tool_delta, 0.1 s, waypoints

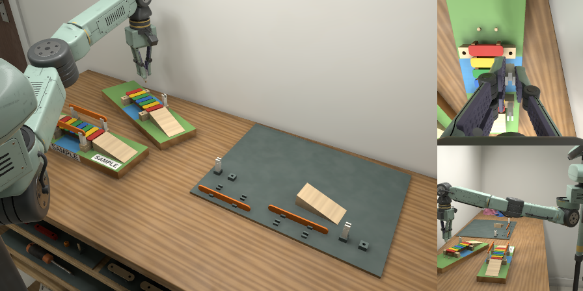R -230 562 1164, 0 100 0, 78 0 62, 11. Base. Camera 693, 1 60 80, 100 -2 0

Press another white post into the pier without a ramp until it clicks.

R507501530500501500489 B500500500
